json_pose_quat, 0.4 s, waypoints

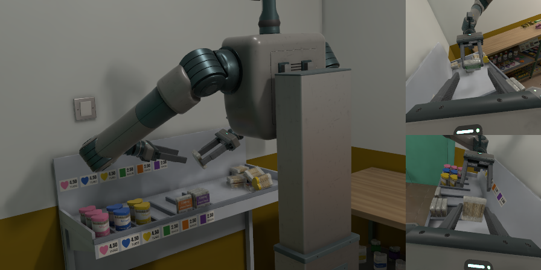R 586 -91 166, 26 84 -48, 97 -22 13, 65. L 603 2 190, -17 -93 -33, -97 22 -12, 87. Base. Camera -992 999 630, 80 -56 -19, -58 -81 -5
{"right": {"position": [0.586, -0.091, 0.166], "rotation": [0.270, -0.652, -0.561, -0.432], "gripper": 0.065}, "left": {"position": [0.603, 0.002, 0.190], "rotation": [0.419, 0.480, -0.658, 0.400], "gripper": 0.087}, "base": [0.000, 0.000, 0.000]}

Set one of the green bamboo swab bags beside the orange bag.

{"right": {"gripper": 0.063}, "left": {"position": [0.590, -0.027, 0.232], "rotation": [0.230, 0.564, -0.748, 0.263]}}
